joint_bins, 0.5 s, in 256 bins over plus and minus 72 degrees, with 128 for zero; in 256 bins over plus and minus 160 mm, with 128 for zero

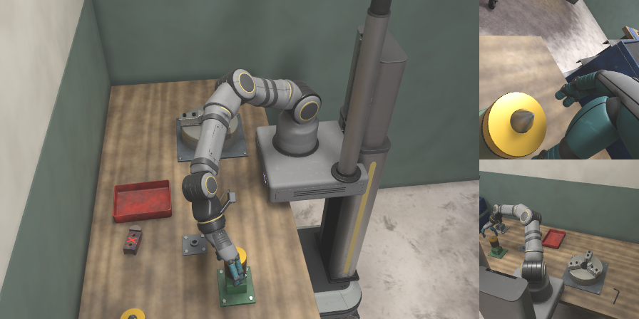R joints -19 56 54 71 -13 48 -55, 327 479 134, 0 0 -100, -37 93 0, 69, tips 8 0 104, 20 82 105, 6 82 105. Torso joints 533. Base. Camera 380 1135 1085, -9 -73 -67, -99 12 0

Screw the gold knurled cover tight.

135 125 133 139 130 128 120 230 133 128 128 128 128 128 128 128 128 128 128 128 128
